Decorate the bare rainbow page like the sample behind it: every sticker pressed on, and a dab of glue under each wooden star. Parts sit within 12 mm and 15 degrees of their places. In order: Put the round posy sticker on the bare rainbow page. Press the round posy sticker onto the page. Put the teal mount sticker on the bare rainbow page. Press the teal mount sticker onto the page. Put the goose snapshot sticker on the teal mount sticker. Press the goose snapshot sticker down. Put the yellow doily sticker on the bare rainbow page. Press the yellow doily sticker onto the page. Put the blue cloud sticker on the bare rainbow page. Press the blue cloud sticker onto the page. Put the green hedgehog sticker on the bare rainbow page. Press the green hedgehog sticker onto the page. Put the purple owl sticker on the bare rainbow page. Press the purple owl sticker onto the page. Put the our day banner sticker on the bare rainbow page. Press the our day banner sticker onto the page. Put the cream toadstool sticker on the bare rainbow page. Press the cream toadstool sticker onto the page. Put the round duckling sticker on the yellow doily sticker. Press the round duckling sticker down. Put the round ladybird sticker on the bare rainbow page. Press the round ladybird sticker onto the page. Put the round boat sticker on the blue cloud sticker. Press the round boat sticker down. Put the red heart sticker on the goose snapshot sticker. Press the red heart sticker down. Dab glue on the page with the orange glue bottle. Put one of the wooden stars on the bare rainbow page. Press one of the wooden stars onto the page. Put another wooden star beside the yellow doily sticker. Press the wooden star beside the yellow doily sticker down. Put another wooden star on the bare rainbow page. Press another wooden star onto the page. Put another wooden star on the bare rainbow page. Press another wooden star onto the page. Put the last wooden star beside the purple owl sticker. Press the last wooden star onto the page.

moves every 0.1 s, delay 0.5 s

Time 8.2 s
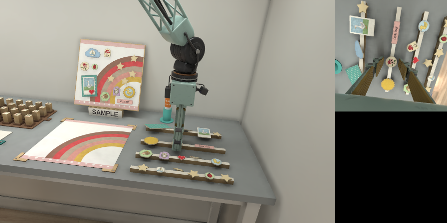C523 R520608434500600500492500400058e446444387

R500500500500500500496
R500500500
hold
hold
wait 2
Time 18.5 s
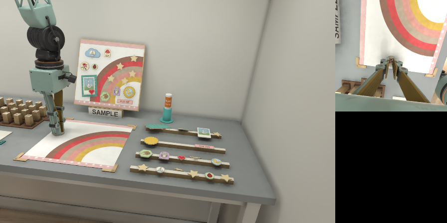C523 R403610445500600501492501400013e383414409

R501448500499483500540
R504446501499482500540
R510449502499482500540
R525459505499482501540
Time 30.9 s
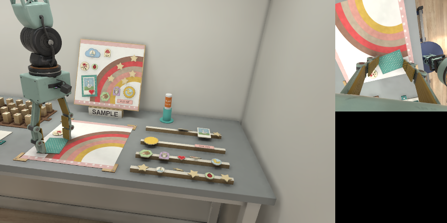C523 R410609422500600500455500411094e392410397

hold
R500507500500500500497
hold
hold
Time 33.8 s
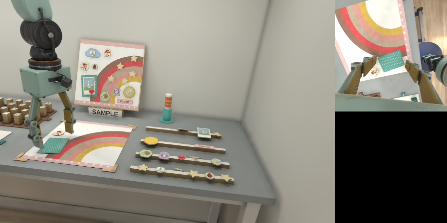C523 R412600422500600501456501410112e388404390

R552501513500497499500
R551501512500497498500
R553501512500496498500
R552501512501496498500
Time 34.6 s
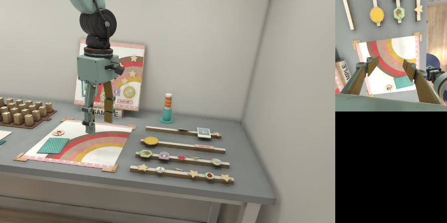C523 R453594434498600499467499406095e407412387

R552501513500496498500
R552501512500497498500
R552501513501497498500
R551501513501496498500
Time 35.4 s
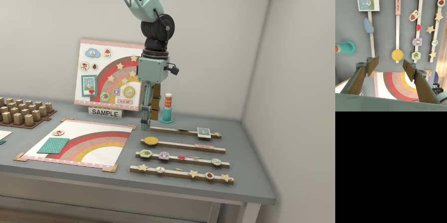C523 R498594446498600499478499403095e430432392

R552502513501496498500
R551503513501496498500
R549507513502497497500
R539514510502497497500
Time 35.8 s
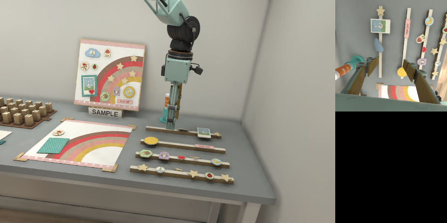C523 R520594452498600499483498401095e441445395

R526520507
R515520505501499498500
R507515502
R502508501
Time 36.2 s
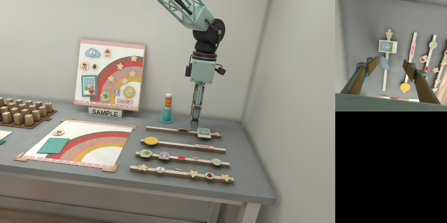C523 R542595458498600499489499401095e453465398

hold
hold
hold
R500508501
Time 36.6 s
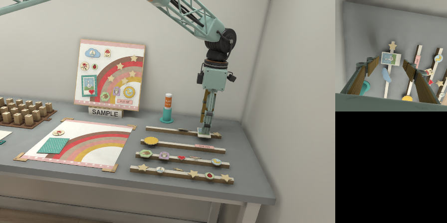C523 R550602460498600499491499400095e459476399

R500515501
R500515501
R499507500
hold
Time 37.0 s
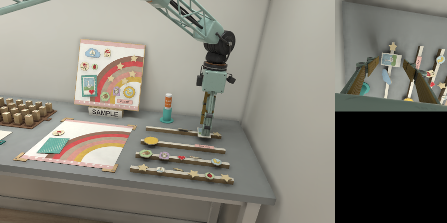C523 R550603460500600500491500400095e458475399

hold
hold
R500500500500500500482
hold
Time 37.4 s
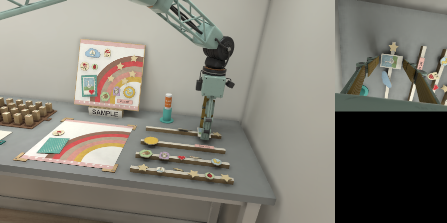C523 R550607461500600500491500400095e459478400

hold
hold
hold
hold
R500501500500500500495
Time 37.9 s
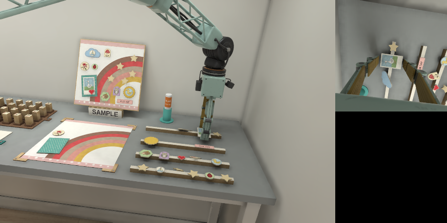C523 R550608461500600500491500400093e459477400

hold
hold
R500492500
R499482500
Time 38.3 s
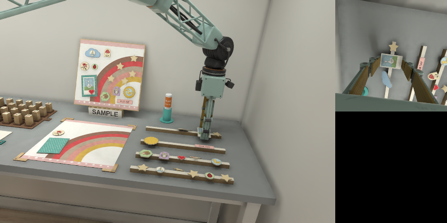C523 R550608461500600500491500400081e459478400

R492474498
R483473496500499500500
R468479492
R456487490499499500500
R450495488499498501500
R449497487
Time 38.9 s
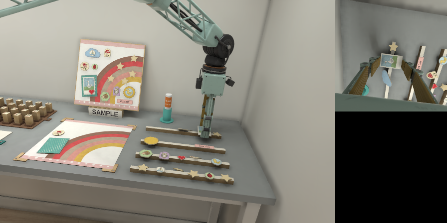C523 R549603461500600500491500400081e457472399

R449499487499499503500
R449500488499499502500
R450500488499498502500
R449499488
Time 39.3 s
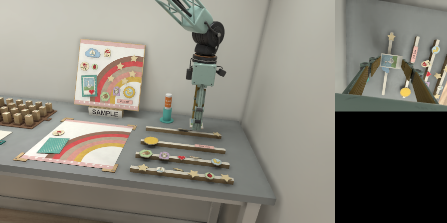C523 R534595457502600501493501400081e446452396

R449499488499499503500
R449500488498499503500
R450501488498498502500
R450500489499498502500
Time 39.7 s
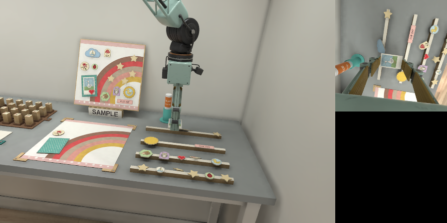C523 R512595450502600501495501400081e434436393

R449500488
R449500487499499502500
R449500488499498502500
R450500488
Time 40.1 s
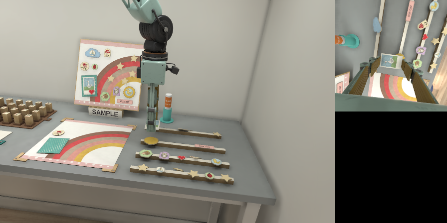C523 R489595444502600501497501400081e423425391

R450500488499499503500
R450500488499499503500
R449500488499498502500
R449500489
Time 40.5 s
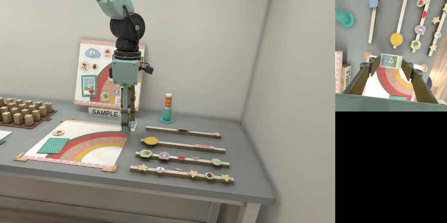C523 R467595438502600501499501400081e411415389

R449500488499499502500
R450501488499498503500
R451506489
R453512489499499502500
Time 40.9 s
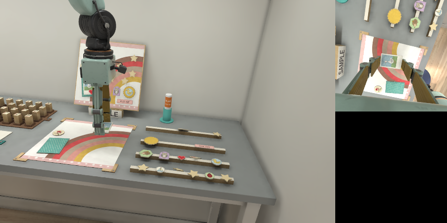C523 R445595432502600501501501400081e400408387

R465521492500499502500
R478527495500499502500
R490526498
R497519500
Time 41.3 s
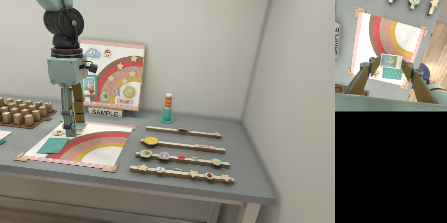C523 R422595426502600501504500400081e389403387

R500511500
R500506500500499500510
R500503500500499500508
hold
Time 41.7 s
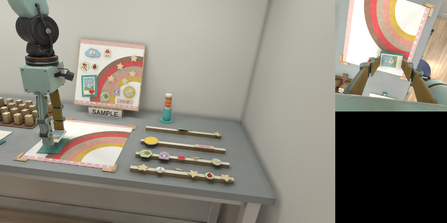C523 R409605422501600500505500400081e389408395

hold
hold
hold
R500496500
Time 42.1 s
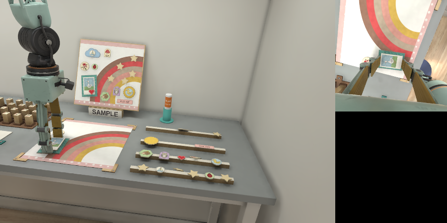C523 R409609422500600500506500400081e391410398

R500493500500500500462
R500494500
hold
hold
hold
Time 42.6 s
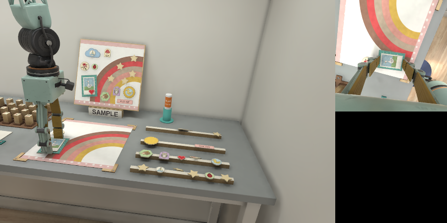C523 R409609422500600500506500400089e391410397

hold
R500501499
R500506500
R500510500
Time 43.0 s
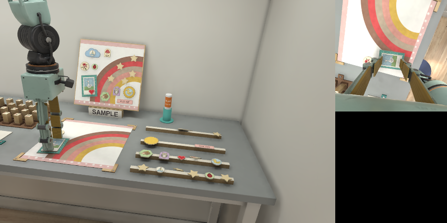C523 R409607422500600500506500400055e390409396

hold
R500508500
hold
hold
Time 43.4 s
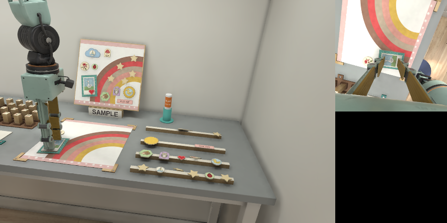C523 R409608422500600500506500400051e391410397

R500498500
R501488500
R507477501500499500500
R516473502500498500521
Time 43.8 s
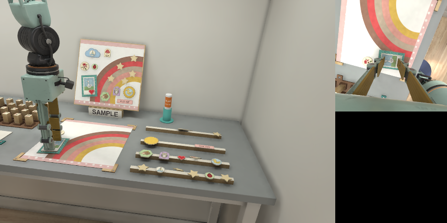C523 R409608422500600500506500400052e391410397

R531480504500497500500
R543488506500496500500
R550495507500495500500
R550498507500496499500
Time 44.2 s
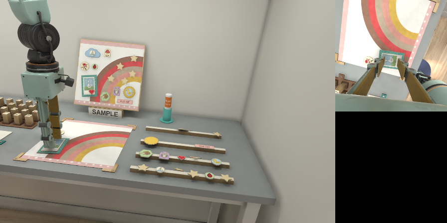C523 R410603422500600500506500400051e389406393

R550500507500496499500
R550500507500496499500
R551500506500496498500
R551500506500496498500
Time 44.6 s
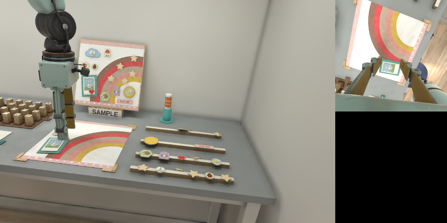C523 R426597425499600500512501401072e395406387

R551501507500496498500
R551501507500496498500
R550500507500495497500
R550500506501495497500
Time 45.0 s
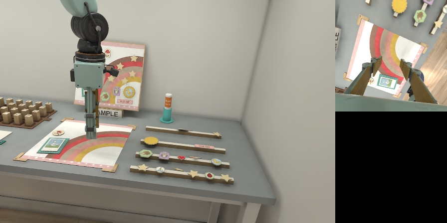C523 R448597428498600500519500402072e406411386

R550501507501496498500
R549503506500496498500
R541506506500497498500
R530509504501498497500
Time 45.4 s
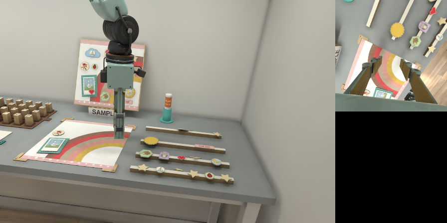C523 R470597432498600499525500403072e417418387

R517512503501498497500
R507512502
R502507501
R500502501
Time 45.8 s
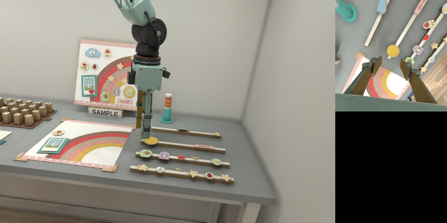C523 R490598435498600499531500405072e428427387

hold
R500500500
R500502500
R500508501
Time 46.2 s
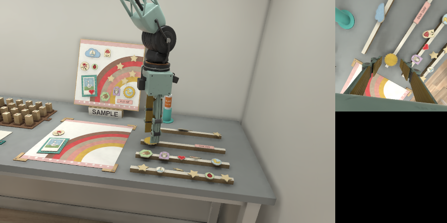C523 R495602436499600500533500406072e431431389

R499515501
R499513501
R500506500
hold
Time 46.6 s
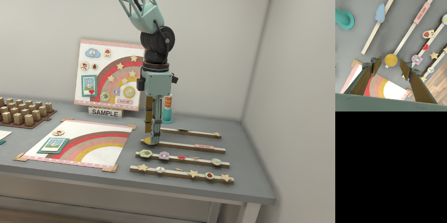C523 R495602436500600500533500405072e431431389

hold
R500500500500500500481
hold
hold
